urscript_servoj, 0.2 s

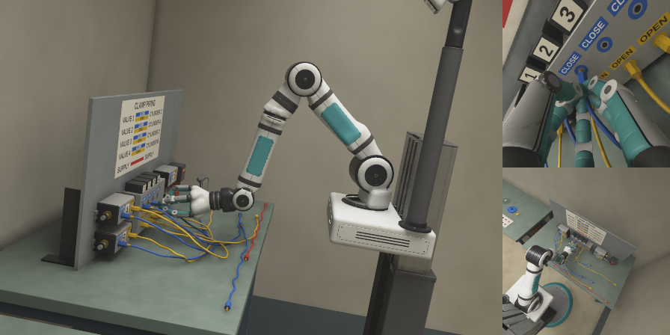R joints -8 39 128 3 -64 -164, 678 77 107, 97 9 -25, -26 26 -93, 0, tips 0 -10 140, 8 -6 147, 5 4 145, -7 2 146, -8 -6 147. Torso joints 702. Base. Camera 285 1620 565, 9 -98 -19, -98 -12 15
servoj([-0.1432, 0.6893, 2.2380, 0.0576, -1.1104, -2.8673])
rq_move(255)
set_thumb([0.000, -0.010, 0.140])
set_index([0.008, -0.006, 0.147])
set_middle([0.005, 0.004, 0.145])
set_ring([-0.007, 0.002, 0.146])
set_little([-0.008, -0.006, 0.147])
set_torso([0.702])
set_base([0.000, 0.000, 0.0000])

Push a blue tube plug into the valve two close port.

servoj([-0.1435, 0.6952, 2.2262, 0.0586, -1.1039, -2.8674])
rq_move(199)
set_thumb([0.000, 0.008, 0.126])
set_index([-0.034, 0.011, 0.102])
set_middle([-0.020, -0.027, 0.105])
set_ring([0.021, -0.029, 0.103])
set_little([0.033, 0.013, 0.103])
